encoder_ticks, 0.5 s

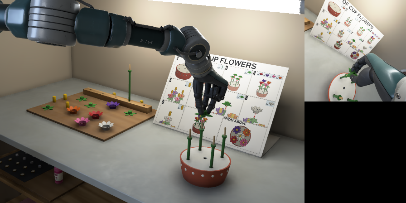R joints 79 111 -94 64 120 -46 -33, 248 -776 185, -1 0 -100, 91 -42 0, 8, tips 15 34 124, 23 56 125, 6 59 125, -10 43 56, -22 42 51. Torso joints 752. Base. Camera -699 -898 543, 90 26 -34, 29 -96 3
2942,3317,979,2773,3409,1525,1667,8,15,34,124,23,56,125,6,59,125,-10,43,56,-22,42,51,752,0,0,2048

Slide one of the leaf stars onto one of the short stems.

2945,3316,968,2779,3412,1535,1668,0,14,42,122,23,54,124,6,54,124,-10,43,56,-22,42,51,752,0,0,2048
